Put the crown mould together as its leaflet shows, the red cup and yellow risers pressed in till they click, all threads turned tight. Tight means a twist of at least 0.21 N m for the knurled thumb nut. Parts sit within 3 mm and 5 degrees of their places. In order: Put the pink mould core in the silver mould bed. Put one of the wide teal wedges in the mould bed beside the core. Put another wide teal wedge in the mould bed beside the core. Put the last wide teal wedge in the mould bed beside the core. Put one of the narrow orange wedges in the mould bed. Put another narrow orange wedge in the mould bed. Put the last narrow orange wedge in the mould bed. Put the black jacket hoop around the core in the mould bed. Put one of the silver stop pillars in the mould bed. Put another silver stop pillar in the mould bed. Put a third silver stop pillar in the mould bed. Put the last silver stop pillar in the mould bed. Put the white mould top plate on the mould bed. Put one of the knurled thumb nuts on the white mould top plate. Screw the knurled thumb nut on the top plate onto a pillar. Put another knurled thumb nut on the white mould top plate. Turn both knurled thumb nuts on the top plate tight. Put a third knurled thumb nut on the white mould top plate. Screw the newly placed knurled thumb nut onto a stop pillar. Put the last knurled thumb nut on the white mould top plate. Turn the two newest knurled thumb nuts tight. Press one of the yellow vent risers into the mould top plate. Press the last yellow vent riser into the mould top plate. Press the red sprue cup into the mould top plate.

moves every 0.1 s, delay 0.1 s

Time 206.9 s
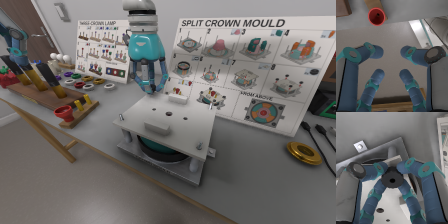C538 R487535324500600499600500495022t500484623i518500622m500518623r483500623e554477297 L427512303501600499598499522035t500524623i524500623m500476623r476500623e370439263 E500538

R500502499t499518490i478502487m497474485r525502485
R500501499500516500500t499518490i478502487m497474485r525502485
R501500498500537500500t499518490i478502487m497474485r525502485
R501500498500549500500t499518490i478502487m497474485r525502485
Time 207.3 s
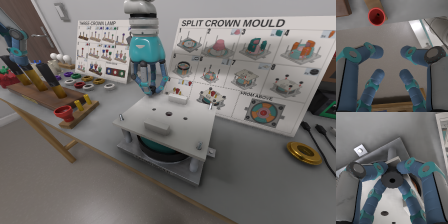C538 R487536324499600499595500469021t500483623i518500622m500518623r483500623e555478297 L427512303501600499598499522035t500524623i524500623m500476623r476500623e370439263 E500538

R500500498500552500500t499518490i478502487m497474485r525502485
R500500498500553499500t499518490i478502487m497474485r525502485
R500500498500553499500t499518490i478502487m497474485r525502485
R500500498500554500500t499518490i478502487m497474485r525502485
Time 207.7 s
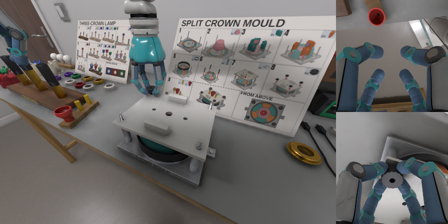C538 R487536324500600499544499410021t500483623i518500622m500518623r483500623e554479297 L427512303501600499598499522035t500524623i524500623m500476623r476500623e370439263 E500538

R500500498500553500500t499518490i478502487m496474485r525502485
R500500498500553500500t499518490i478502487m496474485r525502485
R500500498500553500500t499518490i478502487m496474485r524502485
R500500498500537500500t499518490i478502487m496474485r525502485
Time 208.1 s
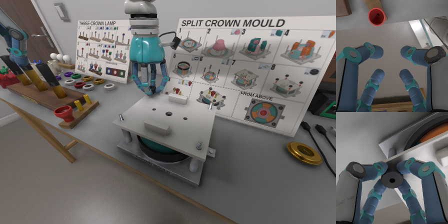C538 R487536324499600499467499406021t500483623i518500622m500518623r483500623e555480297 L427512303501600499598499522035t500524623i524500623m500476623r476500623e370439263 E500538

R499500498500516500500t499518490i478502488m496474486r524502486
Rt499518490i478502488m496475486r524502486
Rt499518490i478502487m496474485r525502485
Rt499517491i480502489m498477487r523502487
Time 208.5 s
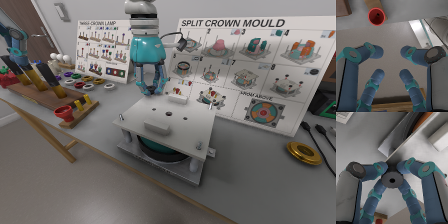C538 R487536324500600499454499411021t500483623i518500622m500518623r483500623e555480297 L427512303501600499598499522035t500524623i524500623m500476623r476500623e370439263 E500538

Rt500508496i490501496m498489495r511501495 L506499501500498500500
Rt500499500i501500500m500500501r499500500 L516500504500494500500
Rt500498500i502500500m500502500r498500500 L525502508500485500500
Rt500498500i503500500m500503500r497500500 L530504510500473500500
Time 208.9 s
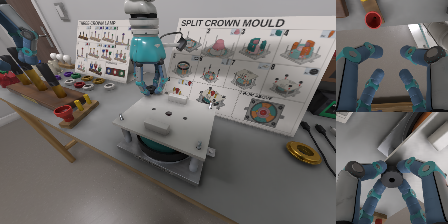C538 R487536324500600499454499411025t500481624i520500623m500519624r481500623e555480297 L433513306501600499594500533035t500524623i524500623m500476623r476500623e374439268 E500538

R500494499t500497500i503500500m500504500r497500500 L532504510500464500500
R500487499t500494500i505500500m500505500r495500500e500498500 L531504509500460500500e527496523
R506481502t500495499i503500500r497500500 L530505508500459500500e527495521
R514479505t500497499m500502499r498500500 L530505509500460500500e527498520
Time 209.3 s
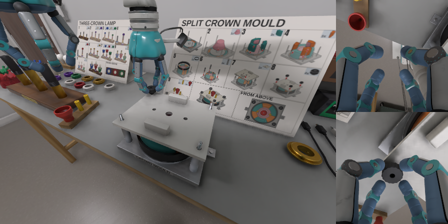C538 R488532324499600499454499411035t500476624i523500623m500524624r477500623e556479297 L446515310501600499561500579035t500524623i524500623m500476623r476500623e386437279 E500538

R528479503500499500500r499500500 L531505509500459500500e528499519
R541482498500498500500t500501500 L531505509500459500500e528499517
R549486492499496500500 L530505509500459500500e530499516
R551490487499495500500 L530506509499459500500e531500515
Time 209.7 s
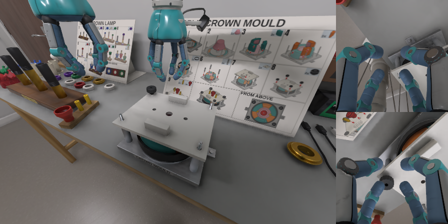C538 R504525324499600499457499410035t500476623i524500623m500524623r476500623e572477298 L460518315501600499503501600035t500524623i524500623m500476623r476500623e399437287 E500538

R551494484500494500500 L530506509500459500500
R550497482500493500500 L530506508500459500500
R550498481500492499500 L530506508500459500500
R550499480500492499500 L529507509500460500500
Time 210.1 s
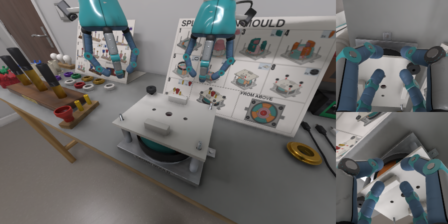C538 R527523317499600500467499406035t500476623i524500623m500524623r476500623e596477294 L473522319501600499445501583035t500524623i524500623m500476623r476500623e413438292 E500538

R550500479499492500500 L530509509500462500500
R549501479499492500500 L531510509500464500500
R549502479500492500500 L525511507500474500500
R548502478500492500500 L517512504500487500500
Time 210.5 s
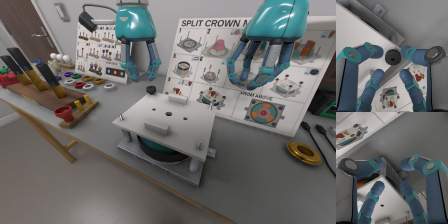C538 R549524308499600500478499402035t500476623i524500623m500524623r476500623e617476282 L486527323500600499411501546035t500524623i524500623m500476623r476500623e427441295 E500538

R548502477499492500500 L509509502500495500500
R548503477499492499500 L503503500
R548503478500492499500
R548503477500492500500
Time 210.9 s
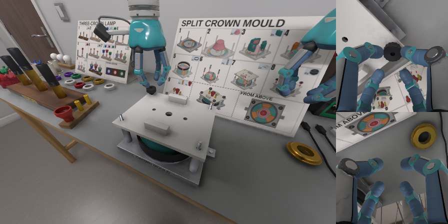C538 R571526299500600499491499400035t500476623i524500623m500524623r476500623e634472264 L488530324500600499409501542035t500524623i524500623m500476623r476500623e430443296 E500538

R547503476500492500500
R547504476500492500500
R548504476500492500500
R548504476499492500500
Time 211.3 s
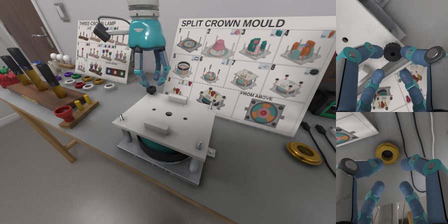C538 R592528289499600500503500400035t500476623i524500623m500524623r476500623e645461241 L488530324500600499409501542035t500524623i524500623m500476623r476500623e430443296 E500538

R547504475499491500500
R547505475500491500500
R547505475500492500500
R547504475500492500500
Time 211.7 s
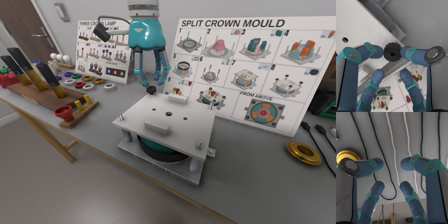C538 R613531278499600499515499401035t500476623i524500623m500524623r476500623e644444222 L488529324500600499409501542035t500524623i524500623m500476623r476500623e430443296 E500538

R546505475500492500500
R546505474500491500500
R546505474500491500500e490483482
R546505473500492500500e492489485
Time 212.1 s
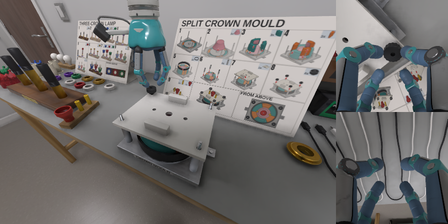C538 R633534267499600499528500404035t500476623i524500623m500524623r476500623e639433212 L488529324500600499409501542035t500524623i524500623m500476623r476500623e430443296 E500538

R546506473500492500500
R545506473500491500500
R545506472500491499500
R544506472500491499500
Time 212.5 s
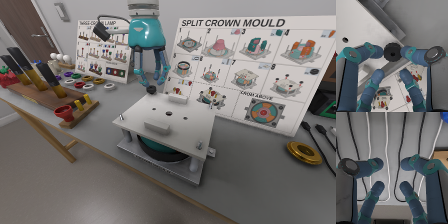C538 R654537255499600500539500408035t500476623i524500623m500524623r476500623e637431208 L488529324500600499409501542035t500524623i524500623m500476623r476500623e430443296 E500538

R544506471500492500500
R543507470500492500500
R542508468500493500500
R541509467500494500500
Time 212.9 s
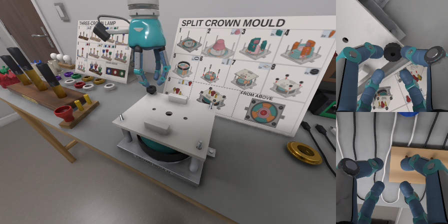C538 R673541242499600500549500413035t500476623i524500623m500524623r476500623e638434207 L488529324501600499409501542035t500524623i524500623m500476623r476500623e430443296 E500538

R537510466500496500500
R532513466500497500500
R521513470
R509512477
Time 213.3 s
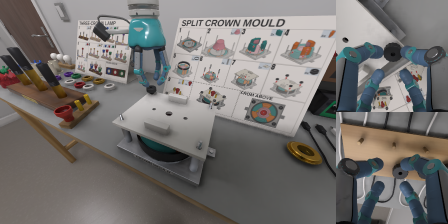C538 R687546228499600500553500415035t500476623i524500623m500524623r476500623e641439208 L488529324500600499409501542035t500524623i524500623m500476623r476500623e430443296 E500538

R502507487
R500502495
hold
hold
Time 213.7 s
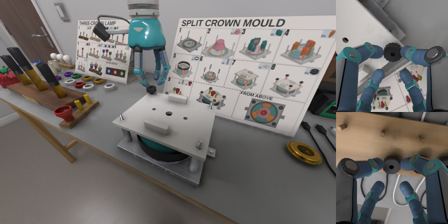C538 R687549225500600500553500415035t500476623i524500623m500524623r476500623e642441209 L488529324500600499409501542035t500524623i524500623m500476623r476500623e430443296 E500538

L499506500
L498513500
L498515499
L499512499
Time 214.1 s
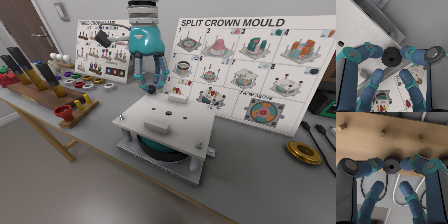C538 R687549225500600500553500415035t500476623i524500623m500524623r476500623e642441209 L487534324500600499409501542035t500524623i524500623m500476623r476500623e430446297 E500538

L500507499
hold
hold
hold
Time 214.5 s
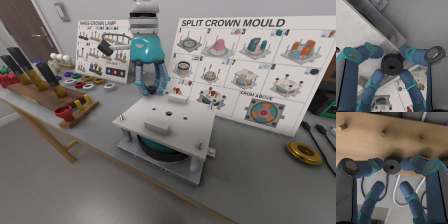C538 R687549225500600500553500415035t500476623i524500623m500524623r476500623e642441209 L487536324500600499409501542035t500524623i524500623m500476623r476500623e431447297 E500538

Lt500495500i495500500m500506500r505500500
hold
Lt500495500i495500500r505500500
Lt500495500i495500500m500506500r505500500
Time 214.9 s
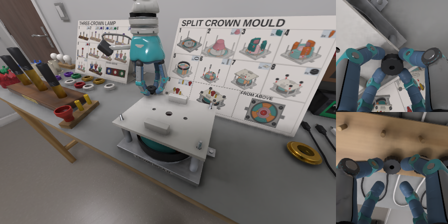C538 R687549225500600500553500415035t500476623i524500623m500524623r476500623e642441209 L487536324500600499409501542026t500520623i520500623m500480624r480500623e431447297 E500538

Lt500499500i495500500m500501500r505500500
Lt500496498i495500498m500506497r505500498
Lt500490495i486500493m500515492r514500493
Lt500483491i478500487m500523487r522500487
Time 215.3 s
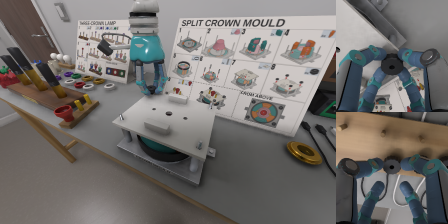C538 R687549225500600500553500415035t500476623i524500623m500524623r476500623e642441209 L487536324500600499409501542024t500519623i518500623m500482623r481500623e431447297 E500538

Lt500482491i476500486m500525486r524500486
Lt500483491m500524486
hold
Lr522500487
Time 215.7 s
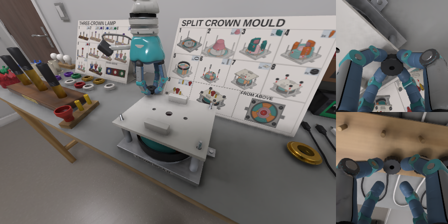C538 R687549225500600500553500415035t500476623i524500623m500524623r476500623e642441209 L487536324500600499409501542022t500518623i518500623m500483623r482500623e431447297 E500538

hold
hold
hold
hold
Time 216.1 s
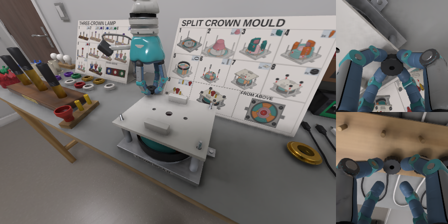C538 R687549225500600500553500415035t500476623i524500623m500524623r476500623e642441209 L487536324500600499409501542022t500518623i518500623m500483623r482500623e431447297 E500538

L500497500
hold
hold
R500506500
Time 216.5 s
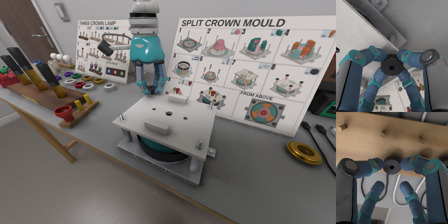C538 R687549225500600500553500415035t500476623i524500623m500524623r476500623e642441209 L487536324500600499409501542022t500518623i518500623m500483623r482500623e431447297 E500538

R500512500
R500514500
R500512499
R500507500
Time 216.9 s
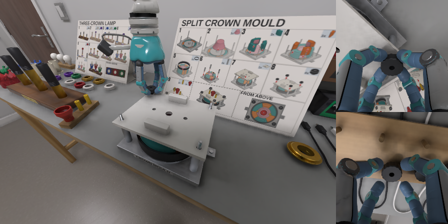C538 R687554225500600500553500415035t500476623i524500623m500524623r476500623e644444212 L487536324500600499409501542022t500518623i518500623m500482623r482500623e431447297 E500538

hold
hold
hold
Rt500505500i496500500m500496500r505500500
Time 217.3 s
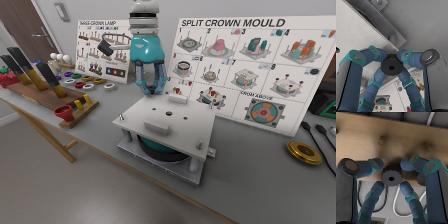C538 R688555225500600500553500415035t500476623i524500623m500524623r476500623e644445212 L487536324500600499409501542022t500518623i518500623m500482623r482500623e431447297 E500538

hold
Rt500505500i496500500m500496500r505500500
Rt500505500i495500500m500495500r505500500
Rt500505500m500495500r505500500
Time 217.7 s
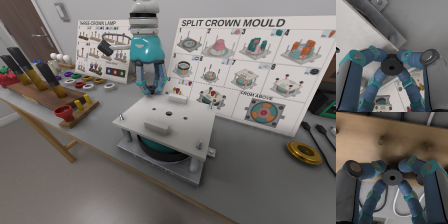C538 R688555225500600500553500415026t500481623i520500623m500521623r480500623e644445212 L487536324500600499409501542022t500518623i518500623m500482623r482500623e431447297 E500538

Rt500501500i499500500m500499500r501500500
Rt500506496i491500495m500490495r510500495
Rt500513493i482500490m500481490r519500489
Rt500517490i476500486m500475486r525500485
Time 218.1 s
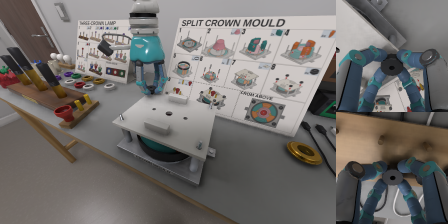C538 R687555225500600500553500415023t500483623i518500622m500520623r482500623e644445212 L487536324500600499409501542022t500518623i518500623m500483623r482500623e431447297 E500538

Rr523500486
Rm500476486r522500487
Rt500514492
Rr521500488
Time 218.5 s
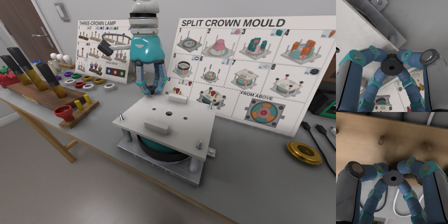C538 R687555225500600500553500415022t500484622i518500622m500520623r484500622e644445212 L487536324500600499409501542022t500518623i518500623m500482623r482500623e431447297 E500538

hold
R501495502500499500500
R501488505
R501479512500498500500
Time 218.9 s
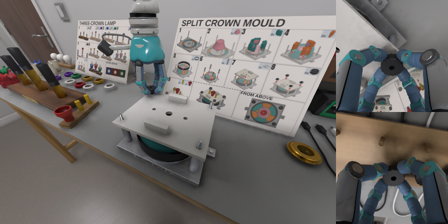C538 R688553226500600500554500416022t500484622i518500622m500520623r484500622e643444211 L487536324500600499409501542022t500518623i518500623m500483623r483500623e431447297 E500538

R500469520500496500500
R494464528500491500500
R487464533500486500500
R480468535500481500500e493488489
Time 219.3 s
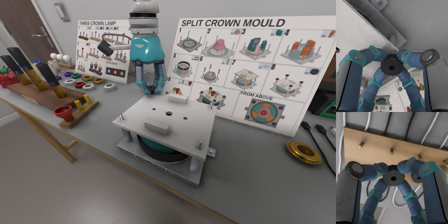C538 R685539238500600500564500424022t500484622i518500622m500520623r484500622e640437207 L487536324500600499409501542022t500518623i518500623m500482623r482500623e431447297 E500538

R473472535500476501500
R467477534500472501500
R462482532500469500500
R459486531500469500500t500514493i477501487m501475486r521501489
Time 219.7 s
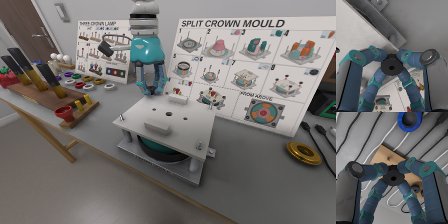C538 R671529253500600499590500456022t500484622i518500622m500520623r484500622e637433204 L487536324500600499409501542022t500518623i518500623m500482623r483500623e431447297 E500538

R457489529500469501500i477501487m501475486r521501489
R455492528500469501500i477501487m501475486r521501489
R454494526500469501500i477501487m501475486r521501488
R454495524500469501500i477501487m501475486r521502488
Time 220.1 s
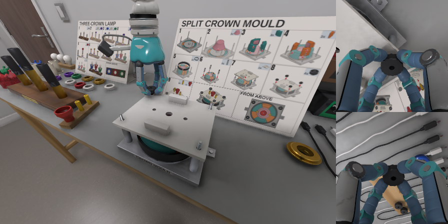C538 R651525265500600499600500502022t500484622i518500622m500520623r483500622e638433206 L487536324500600499409501542022t500518623i518500623m500482623r483500623e431447297 E500538

R452496524500469501500i477502487m501475486r521502488
R452497523500469501500i477502487m501475486r521502488
R452498521500469501500i477502487m501475486r521502488
R451499520500469501500i477502487m502475485r521502488
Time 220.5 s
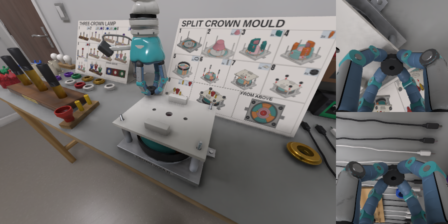C538 R630524276500600499587501548022t500484622i518500622m500520623r483500622e641438212 L487536324500600499409501542022t500518623i518500623m500482623r483500623e431447297 E500538

R451500519500470500500i477502487m502475485r521502488 Li477500486m501523487
R450500518500470500500i477502487m502475485r521502488
R450500516500469501500i477502487m502475486r521502488
R450501515500469501500i477502487m502476486r521502488
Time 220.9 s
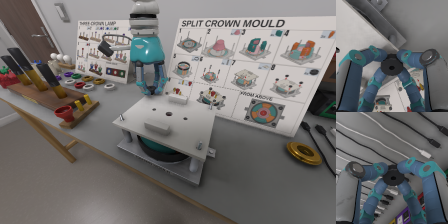C538 R608525284500600498556501583022t500484622i518500622m500519623r483500622e645448226 L487536324500600499409501542022t500518623i518500623m500482623r483500623e431447297 E500538

R449501515500469501500i477502487m502476486r521502488e499526546
R449501514500469501500i477502487m502475486r521502488e493525550
R449501513500470501500i477502487m502475486r521502488e488525551
R449502511500470501500i477502487m502475486r521502488e483524551
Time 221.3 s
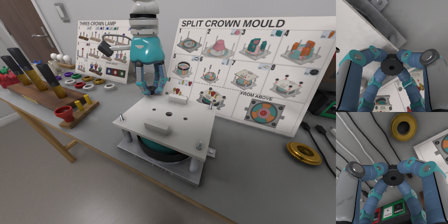C538 R585526290500600498511501599022t500484622i518500622m500519623r483500622e642459248 L487536324500600499409501542022t500518623i518500623m500482623r483500623e431447297 E500538

R448502509500469500500i477502487m502475486r521502488e477522552
R448502508500469500500i477502487m502475486r521502488
R447502507500469501500i477502486m502475485r521502488
R447502505501470501500i477502486m502475485r521502488
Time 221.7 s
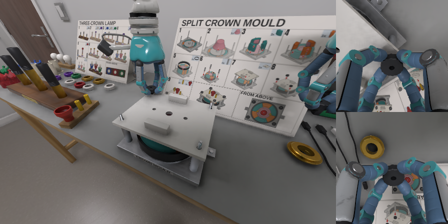C538 R562527294501600499464502593022t500484622i518500622m500519623r483500622e630468270 L487536324500600499409501542022t500518623i518500623m500482623r483500623e431447297 E500538

R447502502501469501500i477502487m502475486r521503488
R447502499500469501500i477503487m502476486r521503488
R448502496500471501500i477503487m503476486r521503488
R449503491500474500500i477503487m503475485r521503488
